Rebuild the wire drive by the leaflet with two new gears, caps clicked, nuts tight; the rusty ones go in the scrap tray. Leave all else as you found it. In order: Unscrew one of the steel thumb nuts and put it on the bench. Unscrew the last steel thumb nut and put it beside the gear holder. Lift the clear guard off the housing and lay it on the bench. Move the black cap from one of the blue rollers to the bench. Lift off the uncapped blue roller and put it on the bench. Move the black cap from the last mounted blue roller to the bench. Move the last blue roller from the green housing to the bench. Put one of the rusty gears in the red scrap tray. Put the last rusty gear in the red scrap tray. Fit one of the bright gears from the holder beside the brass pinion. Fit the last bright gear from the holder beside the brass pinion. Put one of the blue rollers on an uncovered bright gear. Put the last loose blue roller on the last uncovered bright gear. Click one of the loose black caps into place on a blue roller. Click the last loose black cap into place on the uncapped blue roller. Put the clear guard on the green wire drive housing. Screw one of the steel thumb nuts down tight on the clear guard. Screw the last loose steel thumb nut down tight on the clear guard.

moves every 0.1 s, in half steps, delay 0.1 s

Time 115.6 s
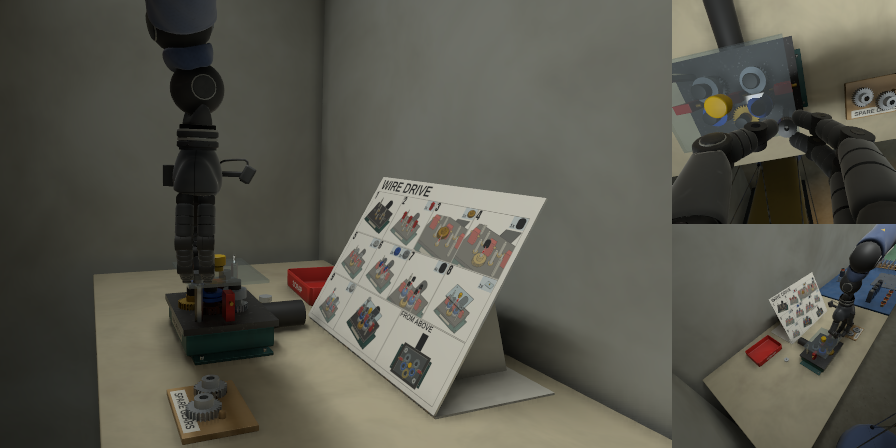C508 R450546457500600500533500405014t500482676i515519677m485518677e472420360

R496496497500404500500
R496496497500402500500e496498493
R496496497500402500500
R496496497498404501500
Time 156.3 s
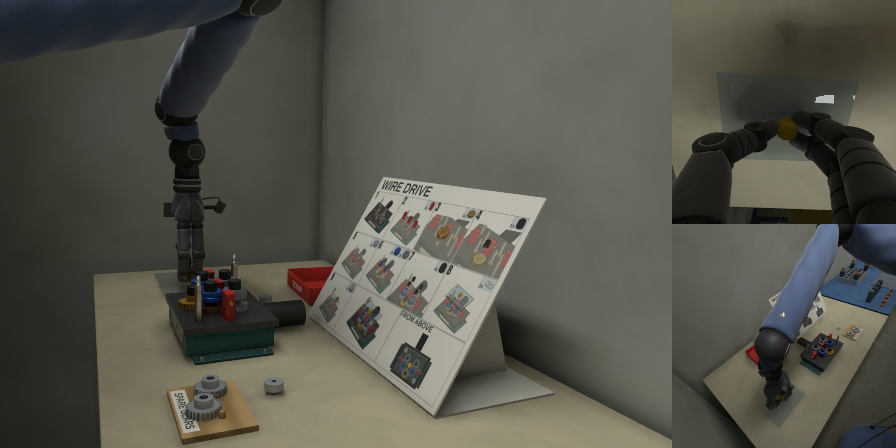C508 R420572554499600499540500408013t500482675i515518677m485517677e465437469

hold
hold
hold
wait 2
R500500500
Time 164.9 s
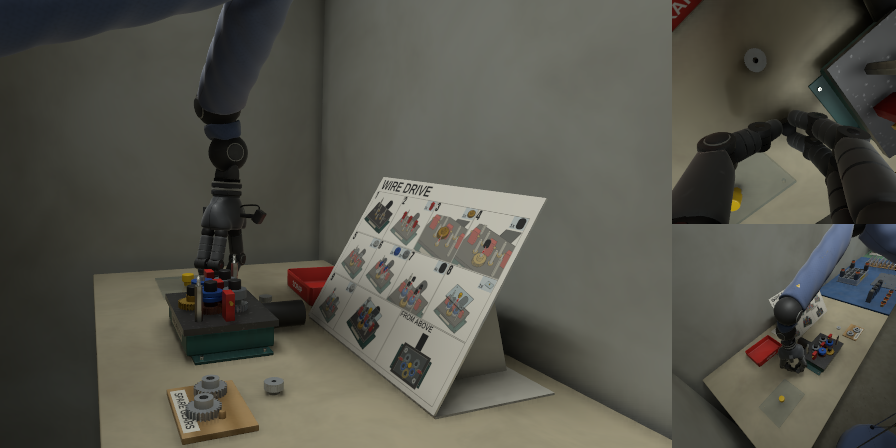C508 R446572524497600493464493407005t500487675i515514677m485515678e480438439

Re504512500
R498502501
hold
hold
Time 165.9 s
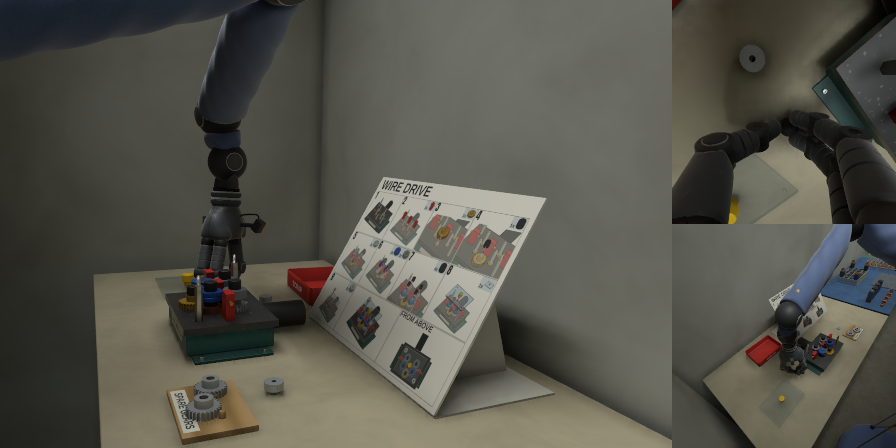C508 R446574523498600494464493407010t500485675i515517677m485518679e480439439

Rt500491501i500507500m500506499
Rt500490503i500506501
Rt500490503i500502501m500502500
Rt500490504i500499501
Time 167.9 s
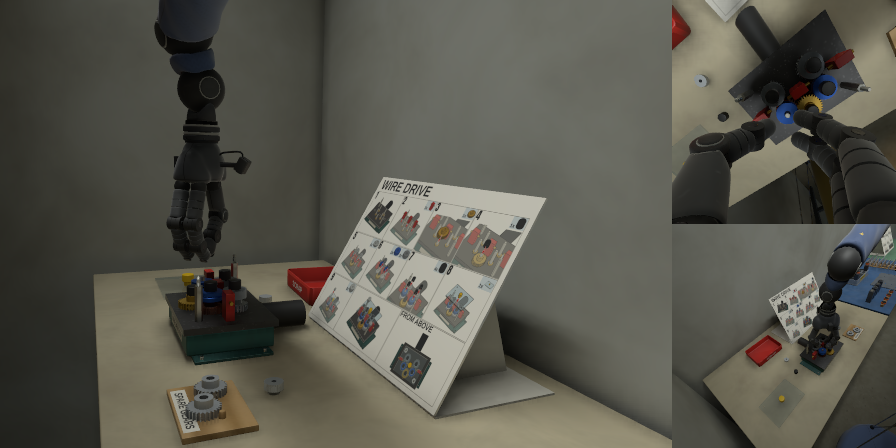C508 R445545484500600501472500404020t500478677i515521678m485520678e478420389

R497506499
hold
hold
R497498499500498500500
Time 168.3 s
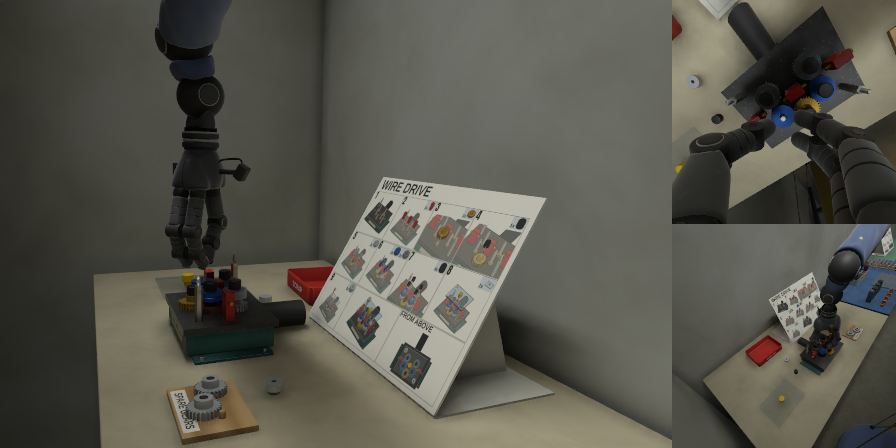C508 R445546483500600500471500404020t500478677i515521678m485520678e478421389

hold
hold
R499510503
R498522501
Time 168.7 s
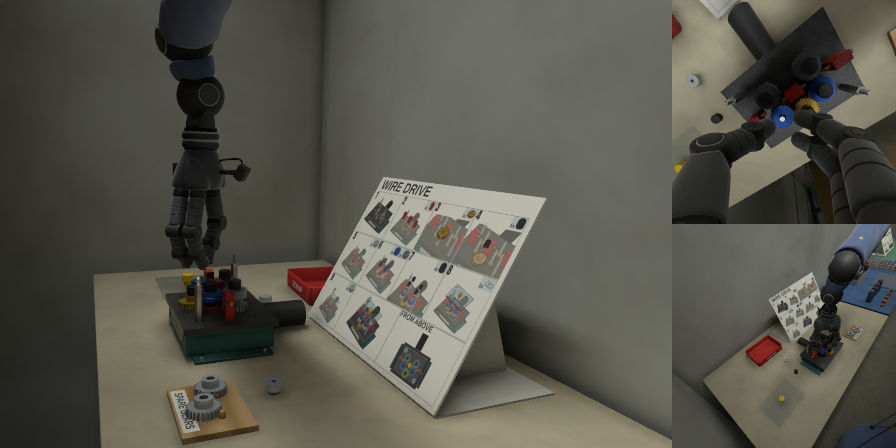C508 R445547483500600500472500404020t500478677i515521678m485520678e479421389

R498528501
R496524502
R496518502
R496512500
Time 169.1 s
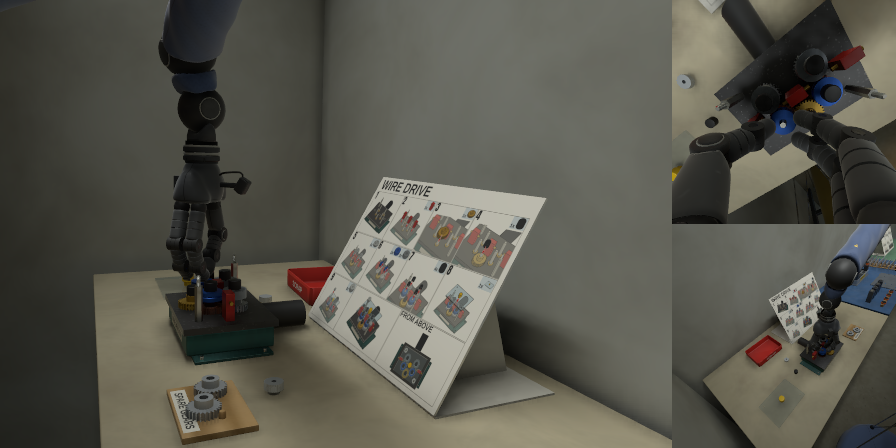C508 R445553483499600500472500404020t500478677i515521678m485520678e480425391

R497506499
hold
hold
Rt500505500i500495500m500496500
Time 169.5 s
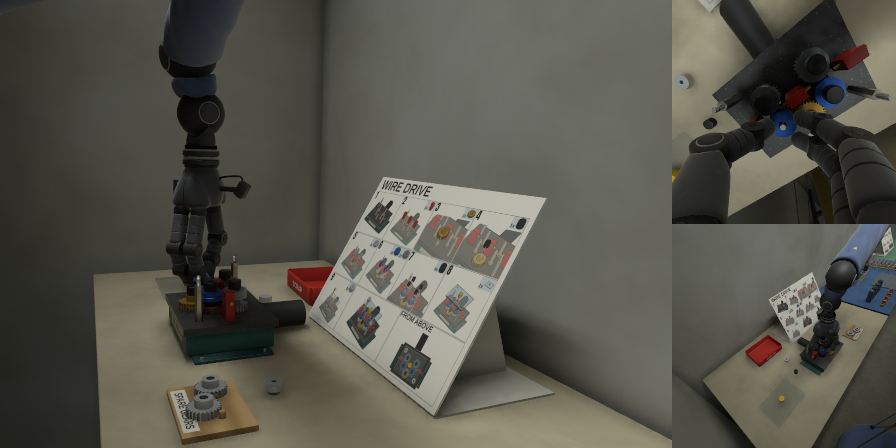C508 R445554483500600500472500404020t500478677i515521678m485520678e481426391

Rm500495500
Rt500506500i500495500m500495500
Rt500503499i500497499m500498499
Rt500508497i500494498m500495498
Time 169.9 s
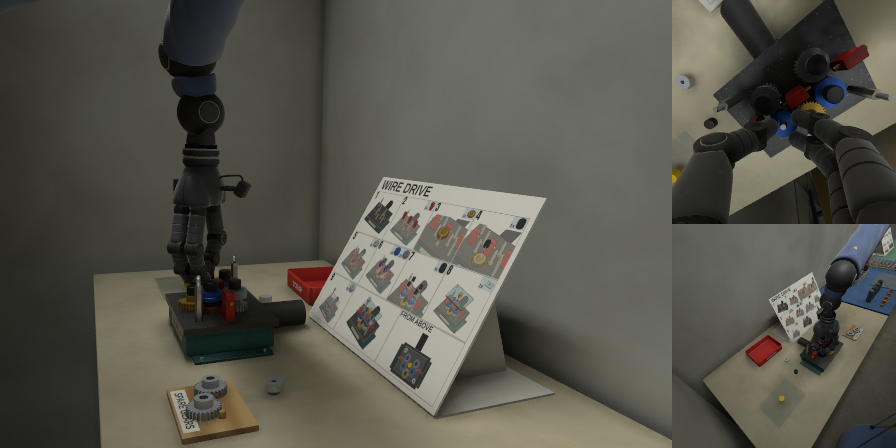C508 R445553483500600500472500404012t500482677i515517679m485517678e481426391

Rt500511495i500490496m500491496
Rt500514494i500489495m500489496
hold
hold
R496490502
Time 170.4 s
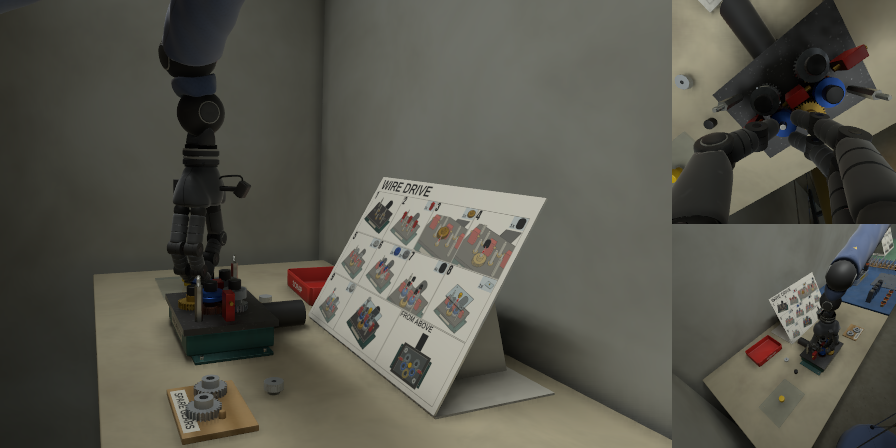C508 R445553483500600500472500404012t500483676i515517678m485517678e481426391

R496476502e494484492
R496466502t500511495i500490496m500491496e491478487
R495462503t500509496i500492497m500493497e490478490
R491460516t500510496i500491497m500492497
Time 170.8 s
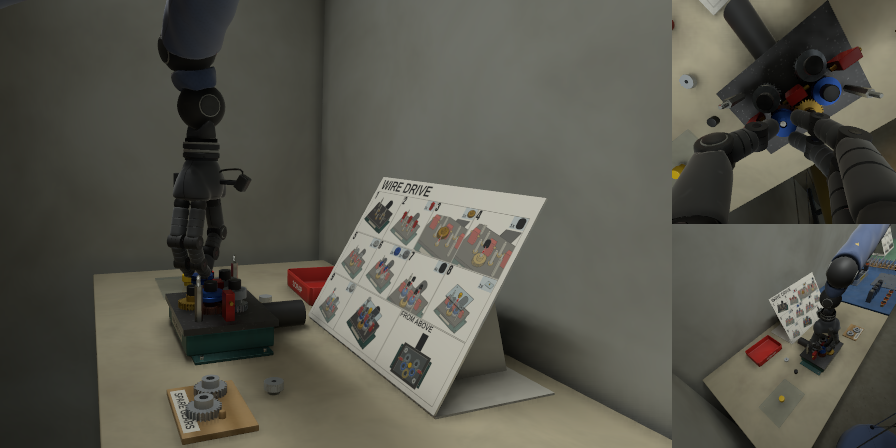C508 R445549483500600500472500404012t500483676i515517678m485517678e479421390

R483462536t500511495i500490496m500491496
R470468563t500513495i500489496m500490496
R461480584t500513494e491484586
R457502593e493496601
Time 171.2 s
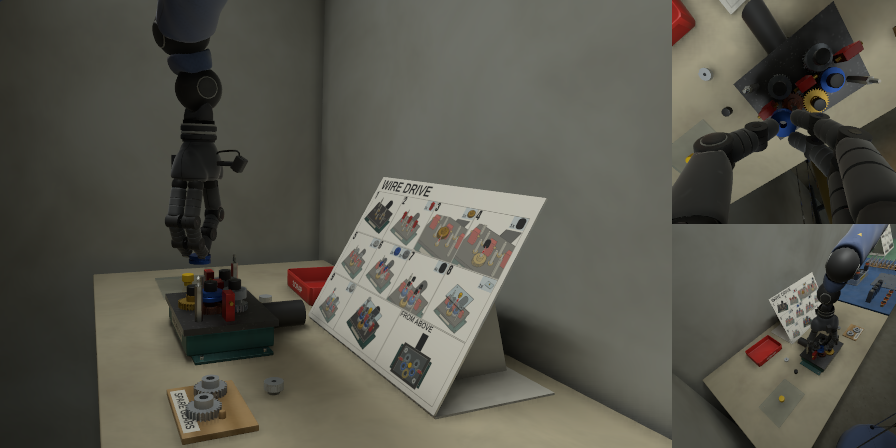C508 R441542493500600500472500404012t500482676i515517678m485517678e477417402

R457522589e498514603
R463550576e505536595
R471572561e511552585
R479586541e515564567
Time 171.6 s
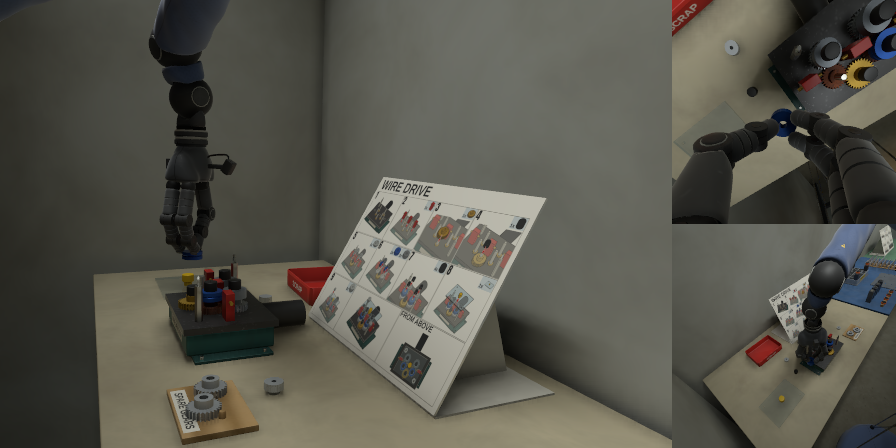C508 R433549511500600499472499404012t500482676i515517678m485517678e477422424

R485588526e518566551
R491578514e517558532
R496560505
R496542500
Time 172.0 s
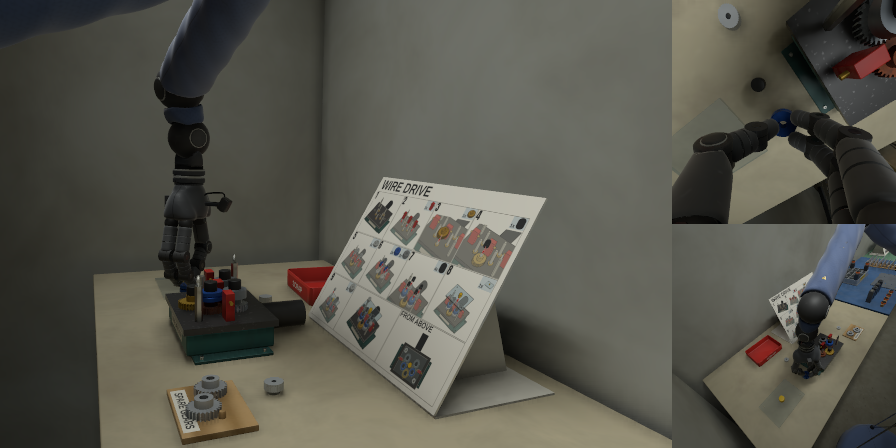C508 R431567516499600499472499404012t500482676i515517678m485517678e479434434

R497524499
R498510501
R498502501
hold
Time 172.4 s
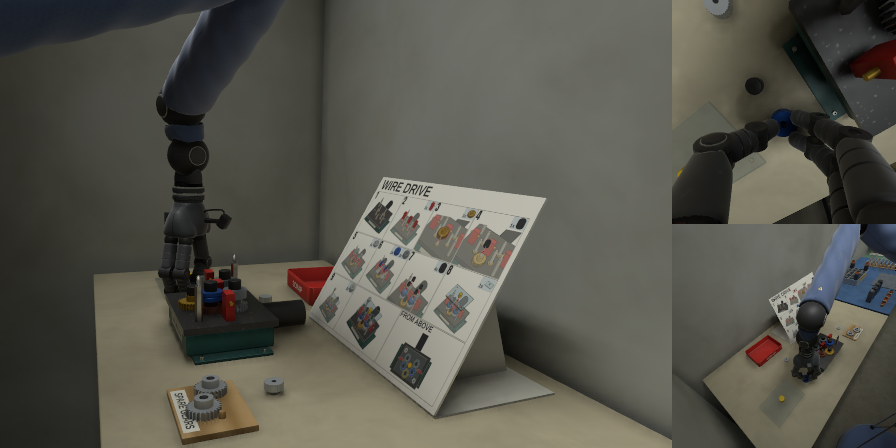C508 R431572516500600500472500404012t500483676i515517678m485517678e480436434

hold
R498498501
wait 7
Rt500513495
Rt500508497i500493497m500494497
Rt500499499i500500499m500501499
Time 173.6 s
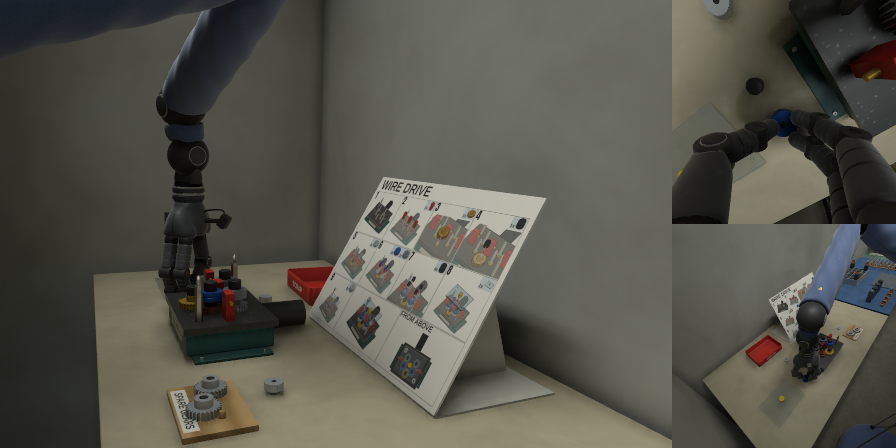C508 R431572516500600500472500404012t500483676i515517678m485517678e480436434

Rt500494501i500505500m500505500
Rt500493501m500506501
Rt500493502m500505501
R496496502500502500500t500495501m500502500
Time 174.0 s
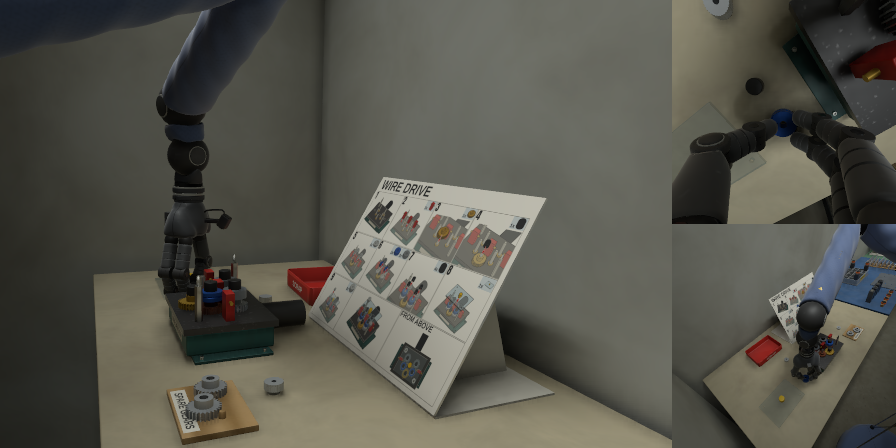C508 R431572516500600500472500404021t500478676i515521678m485521678e480436434

R498484501500508500500
R499466498500516500500t500501500i500499500m500499500
R501444493497532499500t500506498i500496499m500496499
R502428487497546499500t500504500i500498500m500498500
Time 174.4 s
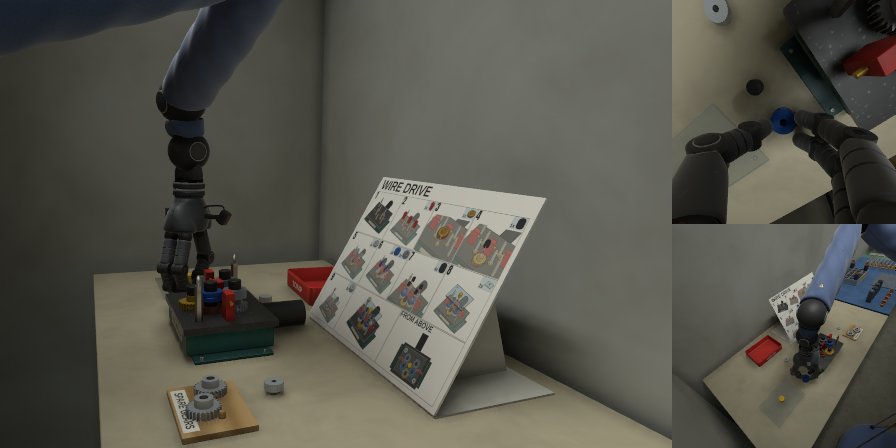C508 R431567515500600500464500407024t500475677i515522678m485522678e480433431

R509420479498554501500t500505498i500496499m500496499e495460448
R515422465496558502500t500499500i500500501m500501500e498462433
R521430450496560502500t500499500i500501500m500501500e502470419
R525442441496562502500m500501501e507482410
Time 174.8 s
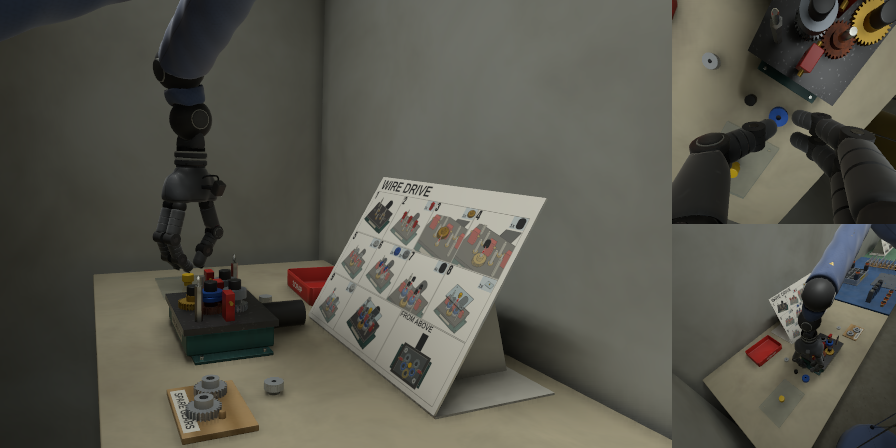C508 R434551509499600499430498428018t500479676i515519678m485519677e479425418

R530454432497560504500e507492403
R532468429497560504500e507500399
R535476425496560502500
R535486420496560502500
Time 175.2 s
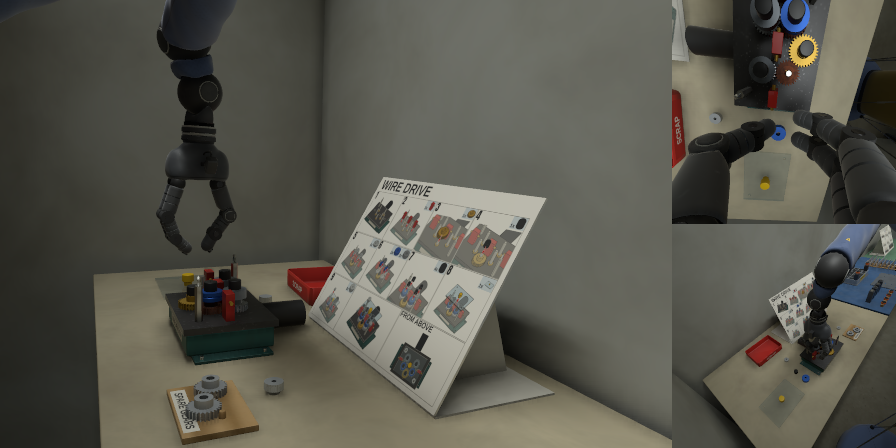C508 R440543495496600500406496466019t500478676i515520678m485520678e480423396

R535494420498558501500
R536500418498560501500e490502392
R534506423499558503500e479488400
R530508432499552503500e483502407
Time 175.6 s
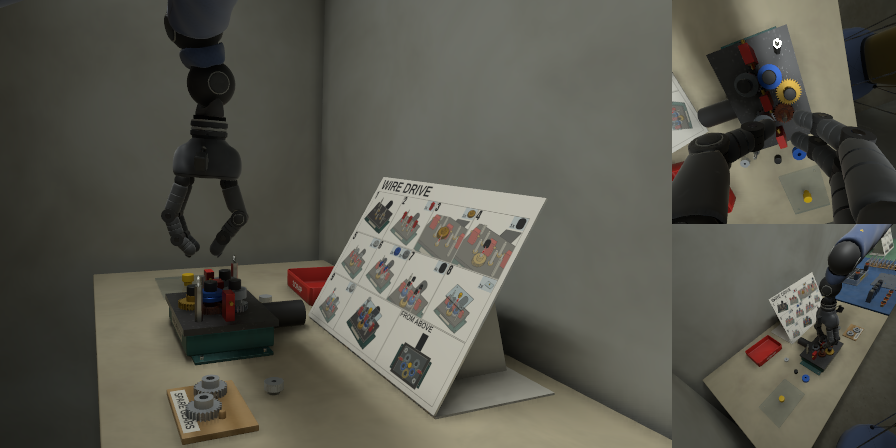C508 R448542477494600501401494509019t500478676i515520678m485520678e478424374

R522512448498540501500e494522429
R515512465498530501500e499524451
R507512483e502516474
R500508496499504498500
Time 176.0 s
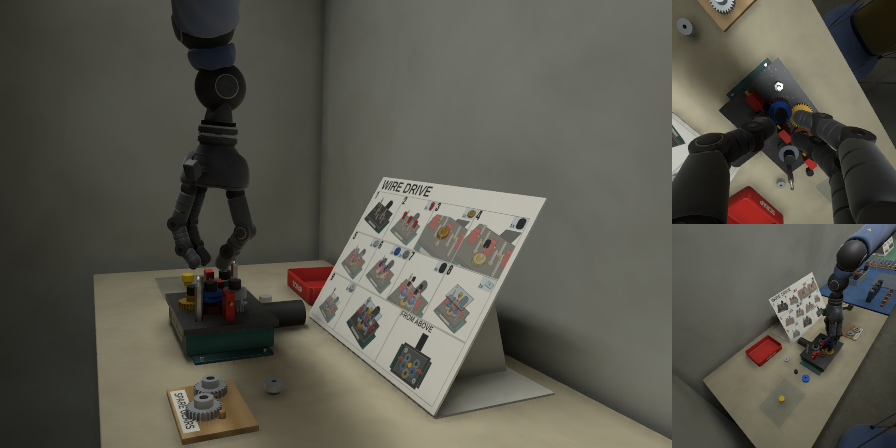C508 R453545467493600503407492536019t500478676i515520678m485520678e477428363

hold
R496498502500500500500
hold
hold
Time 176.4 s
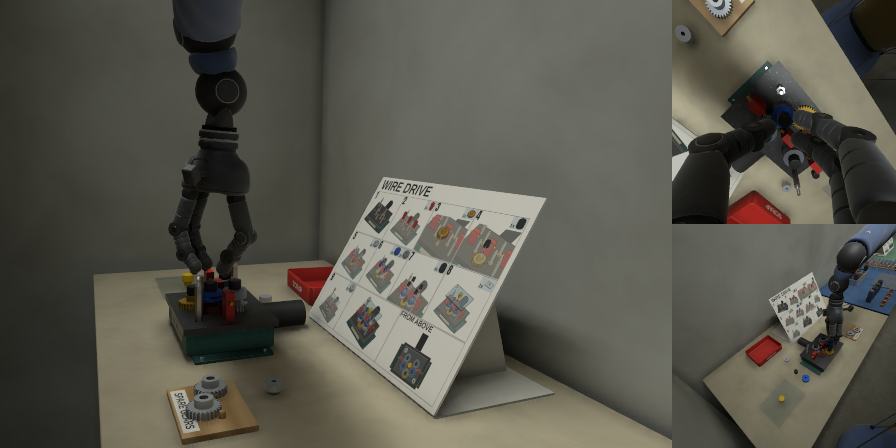C508 R453546467493600503407493536019t500478676i515520678m485520678e477428363

R498508501
R498518501
R498524501
R498524501
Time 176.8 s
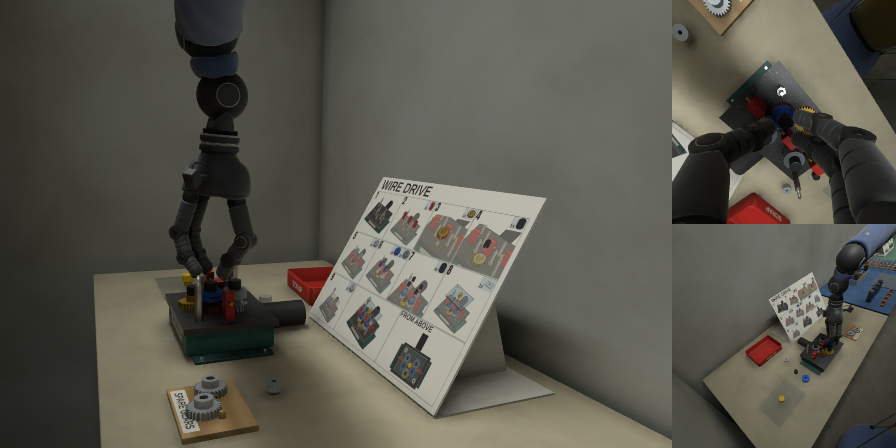C508 R453549467493600503407493536019t500478676i515520678m485520678e478430364

R496520502
R496512502
hold
hold
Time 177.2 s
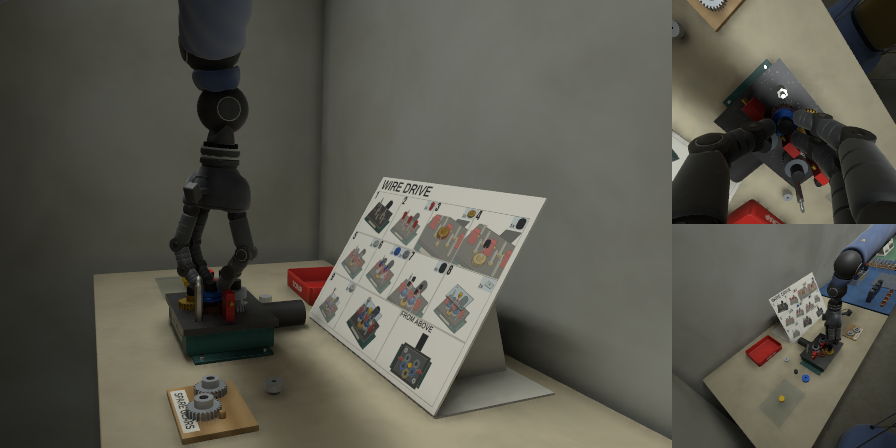C508 R453553467493600503407493536019t500478676i515520678m485520678e479432365

Rt500503501i500496501m500495500
Rt500504501
Rt500504500i500495500m500494500
Rt500506500i500494500m500494500
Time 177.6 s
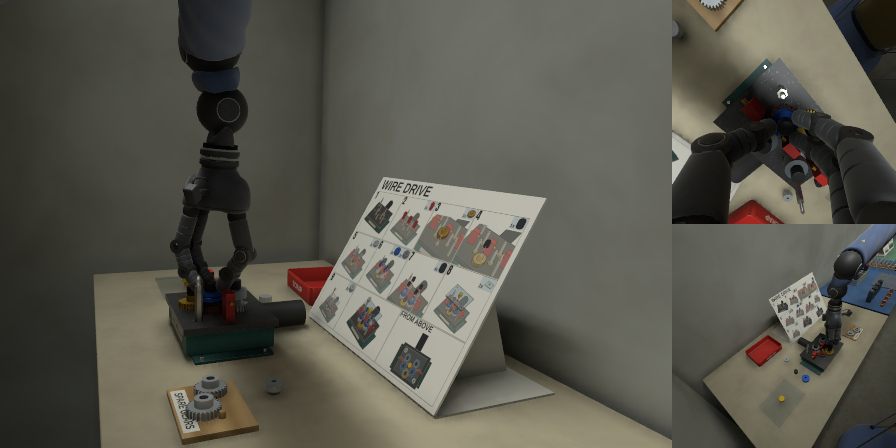C508 R453553467493600503407493536015t500481677i515518679m485517678e479432365

Rt500501500i500494500m500494500
Rt500505498i500495498m500496498
Rt500516492i500488494m500489494
R498500501t500526487i500481491m500482491
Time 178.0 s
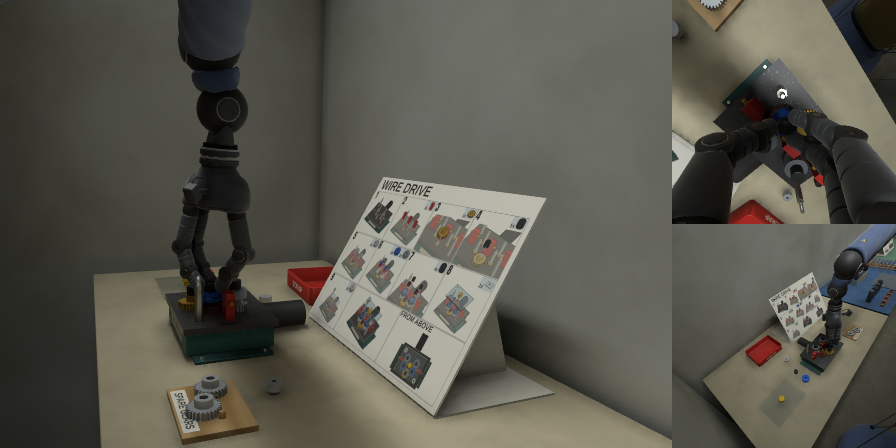C508 R453553467493600503407493536008t500483677i515514678m485512678e479432365

Rt500528485i500479490m500480490
Ri500479490
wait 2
R496492500
R496488500
R496478500
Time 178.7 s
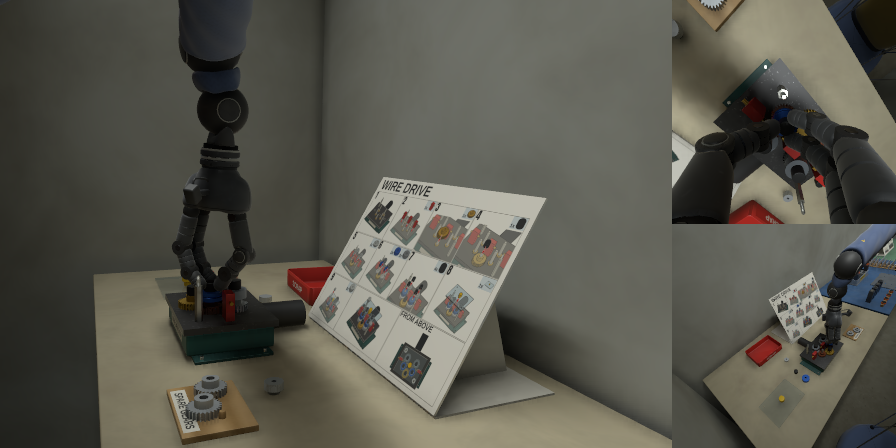C508 R453552467493600503407493536005t500485675i515513678m485511677e479432365

R500470500e490484490
R515464494
R533462485
R562474472
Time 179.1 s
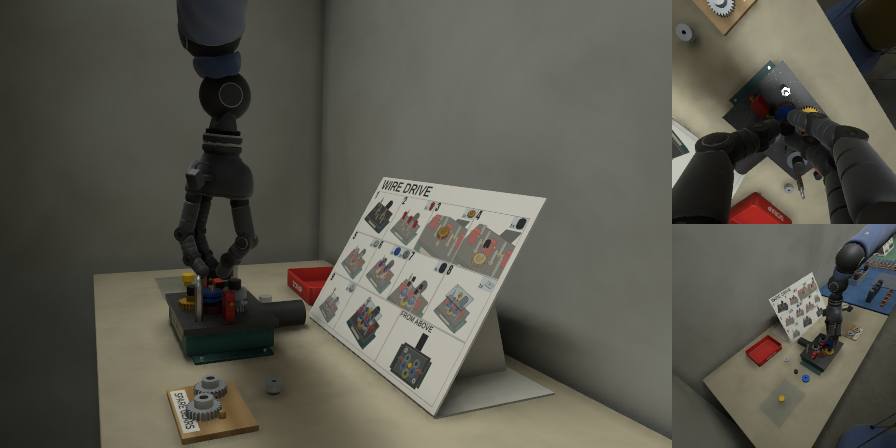C508 R457546465493600503407493536005t500485675i515513678m485511677e476429360

R584490462e487512446
R595510457e491522448
R593526457e497530456
R588546460e503540467
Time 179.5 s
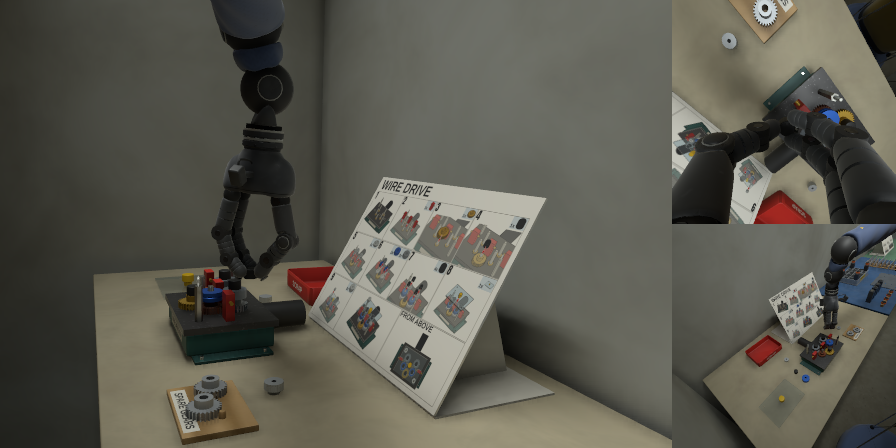C508 R475547456492600503407492536005t500485675i515513678m485511677e474433350

R579562465e508544477
R562580472e513550486
R545588478e516550496
R525582487e514546501
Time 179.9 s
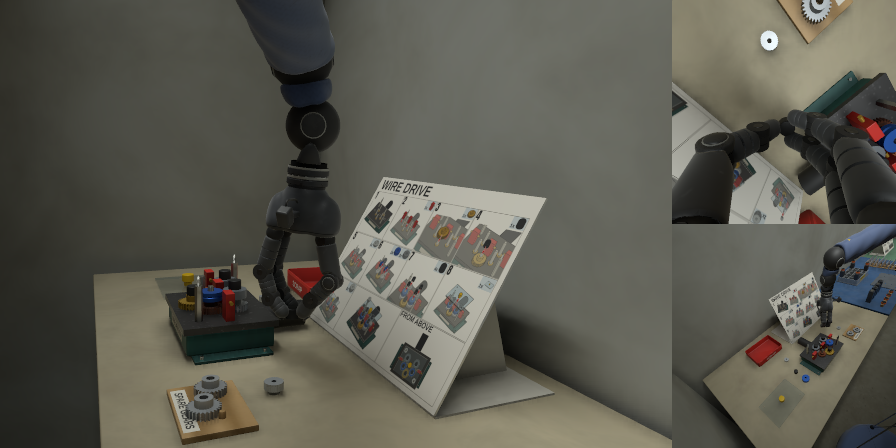C508 R490563449492600503407492536005t500485675i515513678m485511677e477442347

R509564495
R500544500
R498528501
R496514502
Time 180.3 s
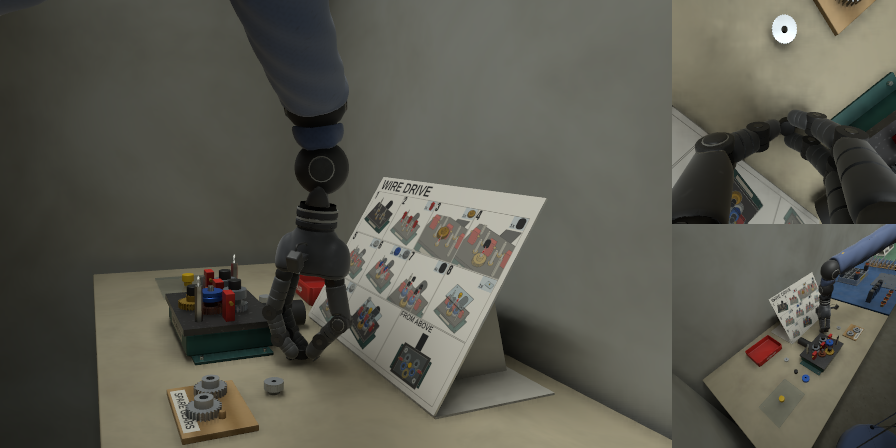C508 R491574449493600503407493536005t500485675i515513678m485511677e479447348

hold
hold
R498498501
hold
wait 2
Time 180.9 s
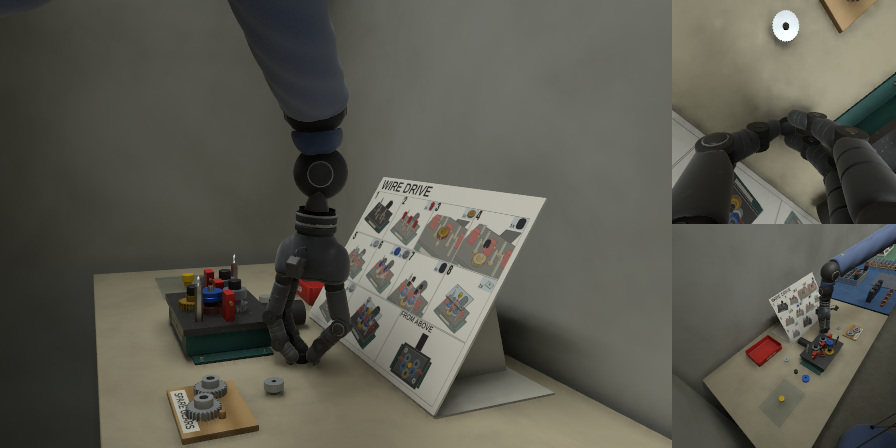C508 R491574449493600503407493536005t500485675i515514678m485511677e479448348

Rt500525487i500478489
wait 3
Rt500524488i500479490m500482492
Rt500512495i500490496m500491497
Rt500499500i500500501m500500501
Rt500498500i500501500m500501500
Rt500497500i500502499m500502499
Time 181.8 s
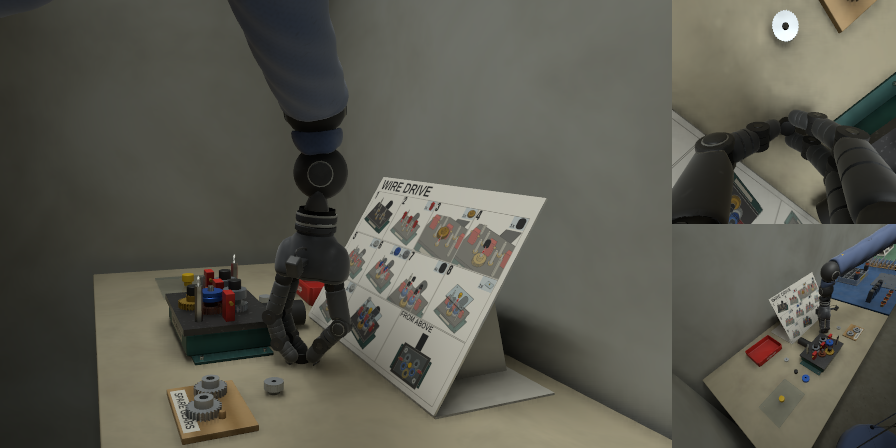C508 R491574449493600503407493536007t500484675i515515678m485513678e479448348

Rt500497500i500503499m500503499
Rt500493501i500506500m500508500
Rt500491501i500507500m500509500
Rt500490502i500505500
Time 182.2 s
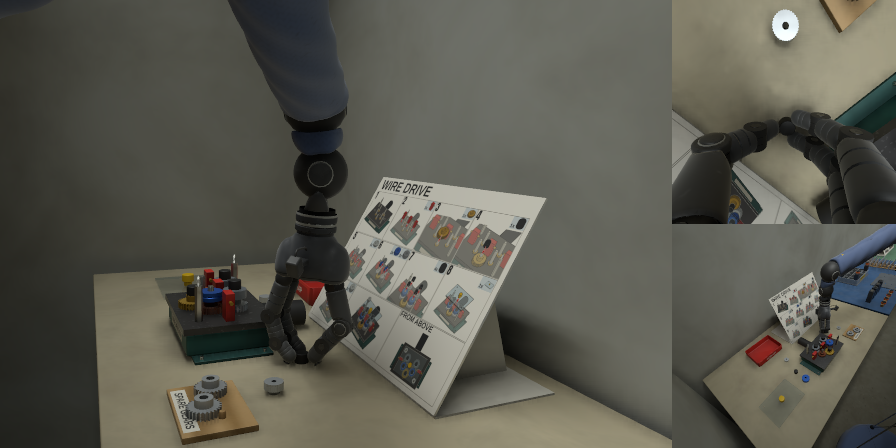C508 R491574449493600503407493536016t500481675i515520678m485519678e479448348

Rt500491502i500501500m500502500
Rt500492502
R497488499t500493502
R497474499m500500501
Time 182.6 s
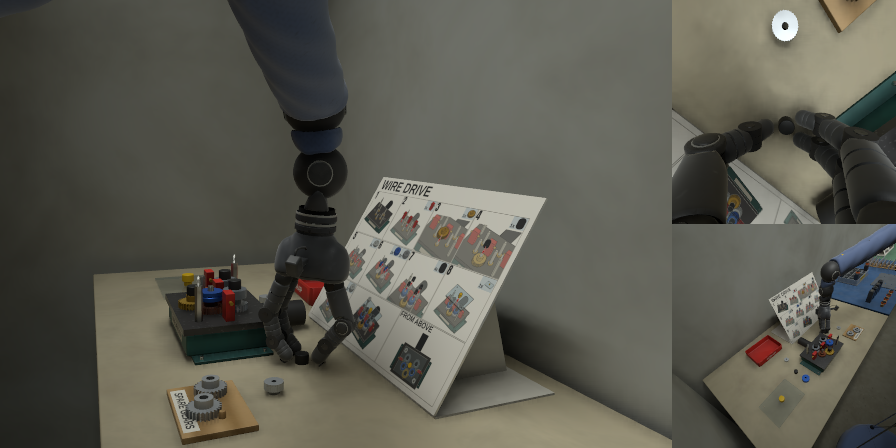C508 R491574449494600503407493536026t500474676i515523678m485523678e479447348

R493450504t500504500i500498500m500498500
R484424508499502498500m500498500
R467412515498504496500t500506499e486454503
R449410523498506496500i500498500m500498500e486450508
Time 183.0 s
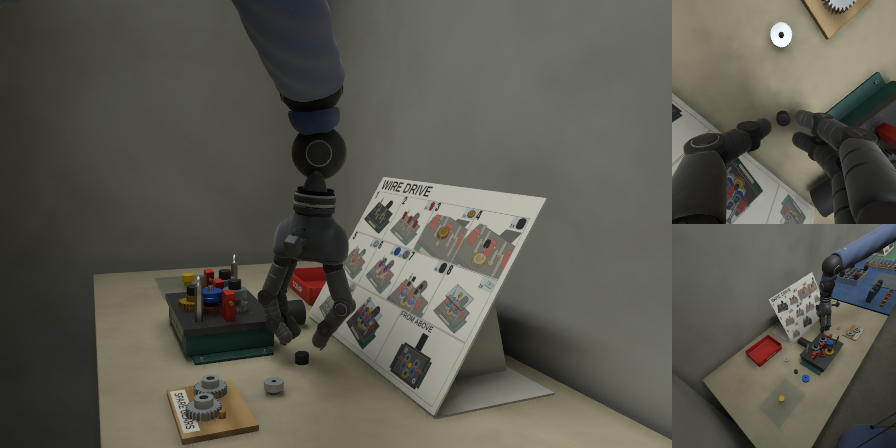C508 R490563450495600503407494537024t500475677i515521678m485521678e476441347

R433420531498504496500t500506498i500495499m500494499e490454519
R422432537496504497500t500502500i500499500m500499500e496460527
R413444541496504497500i500501500m500501500e500462538
R410454543497504499500e501464545
